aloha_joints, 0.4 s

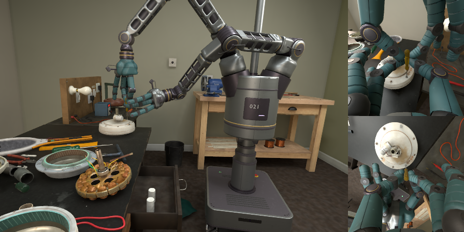R joints 25 33 -52 100 27 41 51, 309 -799 329, -1 -1 -100, -73 -68 1, 13, tips 0 -22 230, 37 125 232, 0 20 233, -37 124 232. L joints -56 101 28 79 11 -64 47, 308 -791 291, 51 -83 -22, -86 -52 -1, 10, tips 0 24 231, 37 -124 232, 0 -14 232, -37 -125 232. Torso joints 157. Camera 1490 -345 496, -97 -13 -21, -14 99 4
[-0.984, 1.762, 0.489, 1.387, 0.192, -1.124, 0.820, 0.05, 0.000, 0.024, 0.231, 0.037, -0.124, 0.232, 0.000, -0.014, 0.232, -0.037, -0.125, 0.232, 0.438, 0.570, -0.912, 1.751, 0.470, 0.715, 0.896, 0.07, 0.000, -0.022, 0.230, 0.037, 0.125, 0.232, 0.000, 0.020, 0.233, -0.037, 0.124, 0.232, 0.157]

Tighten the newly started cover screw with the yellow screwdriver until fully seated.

[-0.984, 1.760, 0.488, 1.390, 0.192, -1.123, 0.818, 0.00, 0.000, 0.013, 0.227, 0.037, -0.125, 0.232, 0.000, -0.001, 0.227, -0.037, -0.124, 0.232, 0.593, 0.498, -0.688, 1.738, 0.266, 0.688, 0.115, 0.11, 0.000, -0.026, 0.231, 0.037, 0.125, 0.232, 0.000, 0.025, 0.233, -0.037, 0.124, 0.232, 0.156]
